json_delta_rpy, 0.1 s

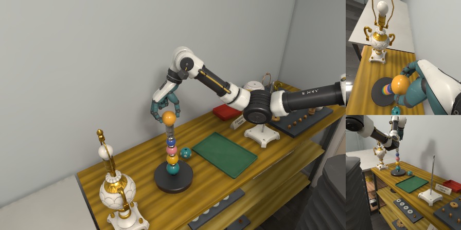R 562 -417 349, -18 16 -97, 98 5 -17, 48, tips 15 15 124, 24 77 125, 6 78 125, -10 40 61, -21 40 56. Base. Camera 578 289 855, -4 -82 -58, -99 9 -6

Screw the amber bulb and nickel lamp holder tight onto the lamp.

{"arm": {"position": {"x": 0.1, "y": -0.3, "z": 0.1}, "rotation": {"roll": -0.1, "pitch": -0.1, "yaw": -11.8}, "grip": 0.35, "thumb": {"thumb_x": -0.5, "thumb_y": -1.1, "thumb_z": -0.1}, "ring": {"ring_x": 0.0, "ring_y": 0.0, "ring_z": -1.2}, "little": {"little_x": -0.7, "little_y": 0.0, "little_z": -1.2}}}
